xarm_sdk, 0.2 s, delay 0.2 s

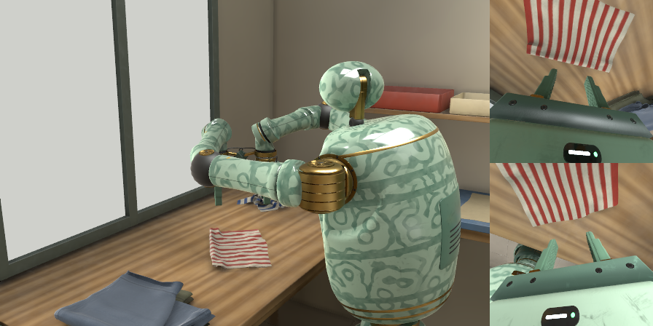R 461 -105 172, 0 0 -100, 62 -78 0, 55. L 580 -13 173, 0 0 -100, -62 78 0, 54. Base. Camera -345 1243 685, 53 -81 -25, -84 -55 -1
right.set_servo_cartesian([461.4, -105.0, 172.4, 180.0, 0.3, 38.7])
right.set_gripper_position(428)
left.set_servo_cartesian([579.9, -12.6, 173.0, -180.0, -0.2, -141.3])
left.set_gripper_position(415)
base.move(0.0, 0.0, 0.0)

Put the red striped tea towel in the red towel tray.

right.set_servo_cartesian([466.0, -103.6, 119.9, 179.9, -0.1, 40.0])
left.set_servo_cartesian([581.1, -11.2, 120.4, -180.0, -0.3, -140.8])
base.move(-0.1, 0.0, 0.0)
